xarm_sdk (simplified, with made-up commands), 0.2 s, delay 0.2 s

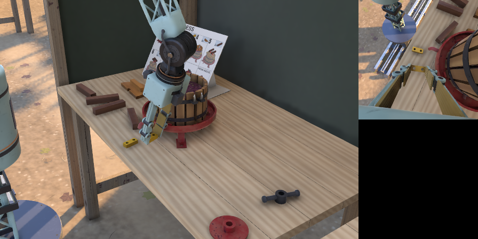R 500 -452 838, -11 31 -94, 95 32 0, 51. Camera -70 -1513 1531, 47 74 -47, 84 -54 0
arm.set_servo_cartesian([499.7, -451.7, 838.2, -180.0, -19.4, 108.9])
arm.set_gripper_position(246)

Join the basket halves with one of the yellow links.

arm.set_servo_cartesian([522.0, -454.8, 932.9, -180.0, -19.7, 103.0])
arm.set_gripper_position(200)
